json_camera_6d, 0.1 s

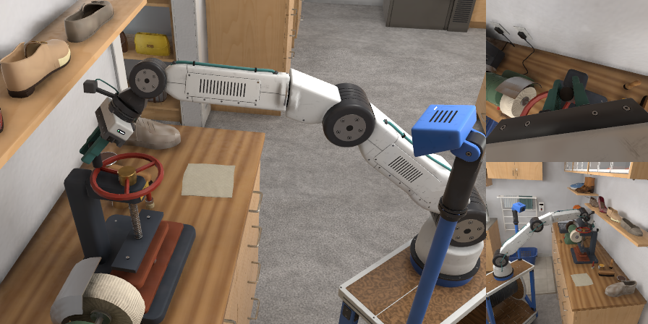R -344 -18 1117, -66 71 22, -36 -56 74, 22. Camera 1024, 0 -80 -61
{"arm": {"position": [-0.344, -0.018, 1.117], "rotation": [-0.657, -0.413, -0.631, -0.359, -0.565, 0.743], "gripper": 0.022}}

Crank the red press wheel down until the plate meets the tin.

{"arm": {"position": [-0.343, -0.020, 1.119], "rotation": [-0.656, -0.411, -0.634, -0.364, -0.563, 0.742], "gripper": 0.040}}
